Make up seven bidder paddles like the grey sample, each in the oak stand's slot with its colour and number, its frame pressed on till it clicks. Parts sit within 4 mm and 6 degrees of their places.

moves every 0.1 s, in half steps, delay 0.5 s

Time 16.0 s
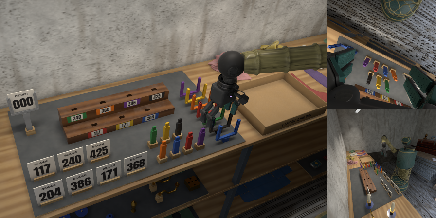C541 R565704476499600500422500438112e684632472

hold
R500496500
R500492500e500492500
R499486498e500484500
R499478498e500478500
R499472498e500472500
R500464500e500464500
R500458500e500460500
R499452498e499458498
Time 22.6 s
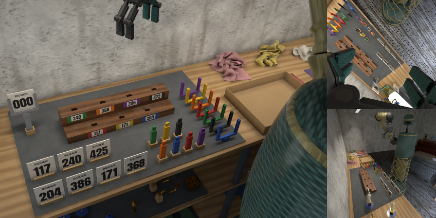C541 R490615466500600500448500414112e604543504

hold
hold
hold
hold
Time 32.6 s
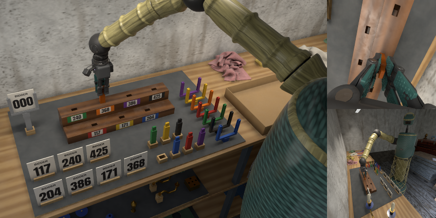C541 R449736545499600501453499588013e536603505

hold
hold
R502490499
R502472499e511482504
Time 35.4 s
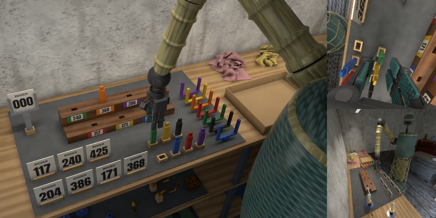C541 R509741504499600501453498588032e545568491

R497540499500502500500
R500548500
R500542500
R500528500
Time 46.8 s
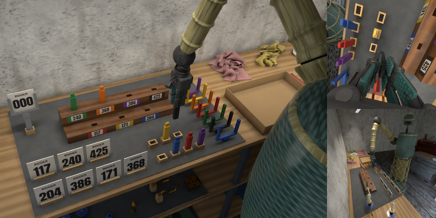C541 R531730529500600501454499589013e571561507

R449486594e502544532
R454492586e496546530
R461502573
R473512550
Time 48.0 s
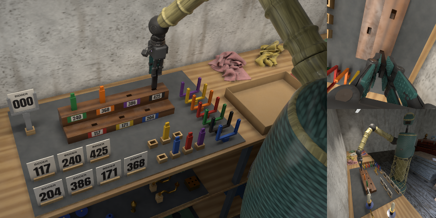C541 R507727575500600501454499589013e577584527

R499498498
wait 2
R499502498501498502500
R499508498
R502512499
R502516499
R499526498
R499534498
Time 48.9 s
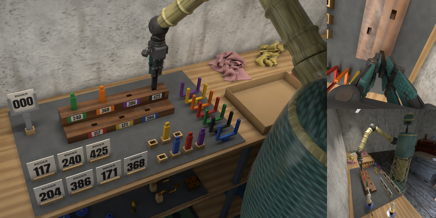C541 R507727575500600501454499589013e577583527

R499530498
R499520498e496516506
R499508498e500510504
Re504504503
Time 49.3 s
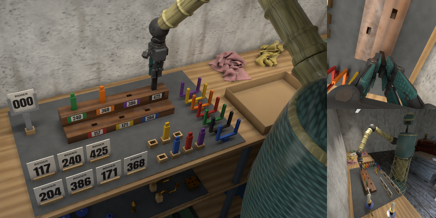C541 R507730575499600501453498588013e576585527

hold
hold
R499500498500500500519
hold
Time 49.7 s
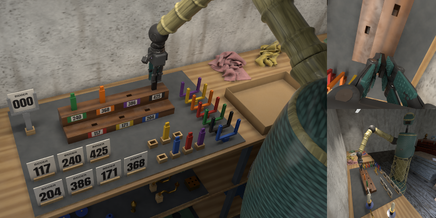C541 R507736575499600501453498588013e574589528

hold
hold
R502496499
R502480499
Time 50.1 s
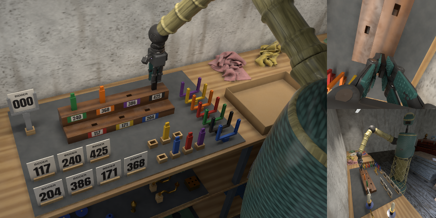C541 R507736575499600502453498588013e574590529

R501460497
R505436491
R515422480e532440483
R529432458e536434479
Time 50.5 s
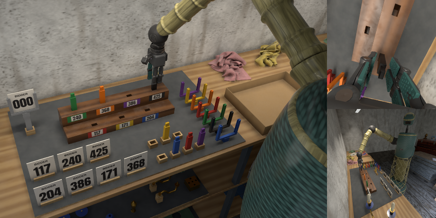C541 R507736575499600502453498588032e574590528

R546460439e532436474
R556490425e523446474
R561508418e514454474
R562518416e505462473
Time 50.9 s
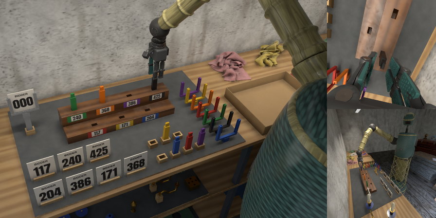C541 R508726574499600502453498588032e577584527

R563522418e496468473
R565524417e492472473
R562522416e486474471
R562522416e479476470
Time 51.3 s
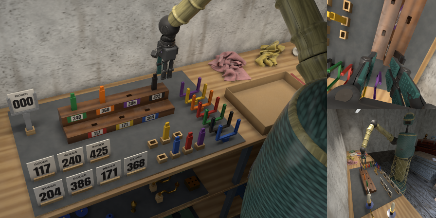C541 R518720560498600502453498588032e584570521

R563522418e472480469
R563522418e467484467
R563522418e459490464
R560524417e449496462
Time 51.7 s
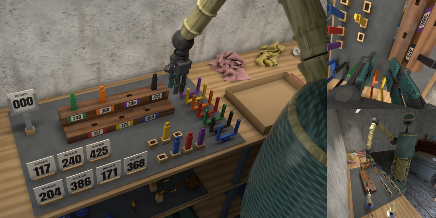C541 R532725542498600502453498588032e583562515

R560528419
R554532431499502498500
R543536445
R524534467
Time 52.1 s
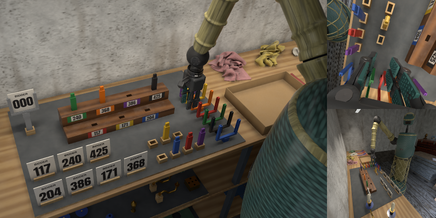C541 R546730524498600502453498588032e577557508

R509528487
R502516499
hold
hold
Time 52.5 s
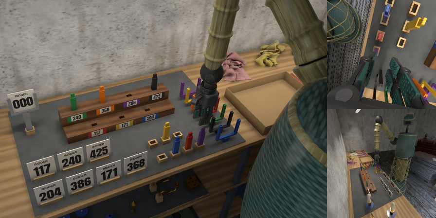C541 R558736508499600502454498589032e564558499

hold
R499520498
R500540500
R500548500
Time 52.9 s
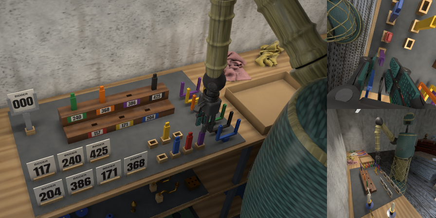C541 R560742505499600501454498589032e557564498

R500544500
R500530500
R499514498500498500500
hold
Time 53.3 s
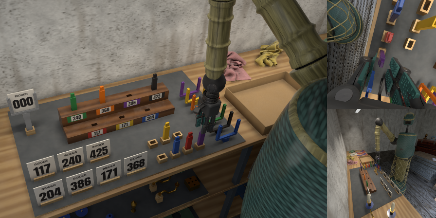C541 R560744505499600501454498589032e555565499

hold
R500500500500500500468
hold
hold
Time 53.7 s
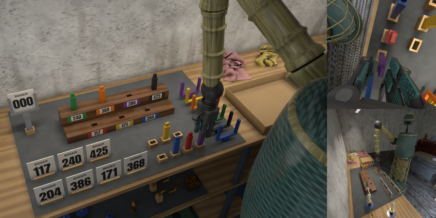C541 R560753505499600501454499589032e549575502

hold
R499496498
R499480498
R499460498
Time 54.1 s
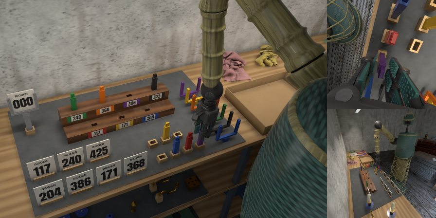C541 R560753505499600501453499588021e549576502

R500432500
R495412503
R474418516
R451438532
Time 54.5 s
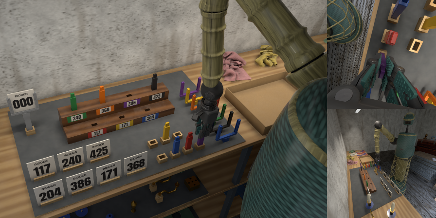C541 R560752505500600501453499588013e549575502

R427464547e552478518
R414480558e536502530
R410488562e523514531
R411488559e514520529
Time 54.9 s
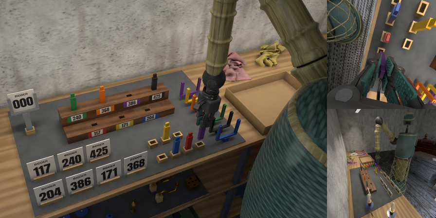C541 R559737506499600501453498588013e559561499

R410488557e506524526
R410488557e498526525
R410488557e494530525
R408488558e491532524
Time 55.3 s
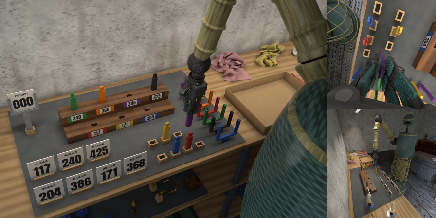C541 R543729517500600501453499588013e570555501

R410488557
R411488559
R411488559e478542519
R410490557e476546520
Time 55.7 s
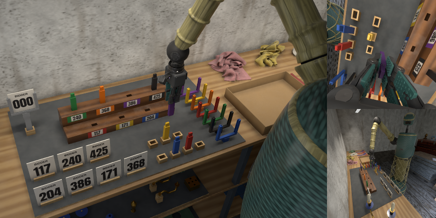C541 R524727530500600501453499589013e572560507

R410490557e470548516
R412494557e467552513
R423502549
R440512537
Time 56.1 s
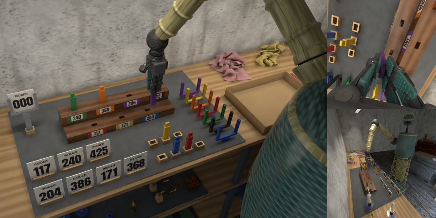C541 R504724543500600501453499588013e569568512

R465520521
R487524506
R500516500501500502500
hold
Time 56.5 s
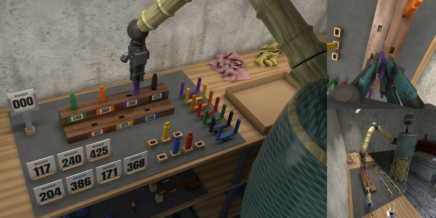C541 R485722556500600501453500589013e563579516

hold
hold
R499502498
R499506498
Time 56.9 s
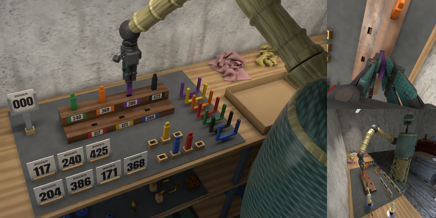C541 R478727560500600501453499589013e557588517

R499512498
R500516500
R502526499
R501534497
R499532498e497522508
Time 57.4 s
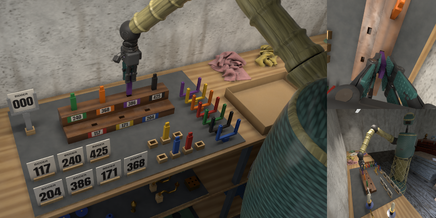C541 R478727560499600501453499589013e557588517

R499520498
R502510499
hold
R499500498
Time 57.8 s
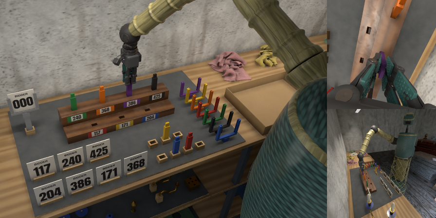C541 R478731560499600501453499589013e555591518

hold
R499500498500500500519
hold
hold
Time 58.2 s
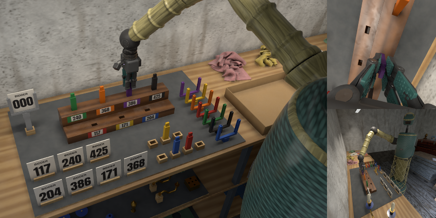C541 R478736560499600501454499589013e555594519

hold
R499496498
R499480498
R501458497
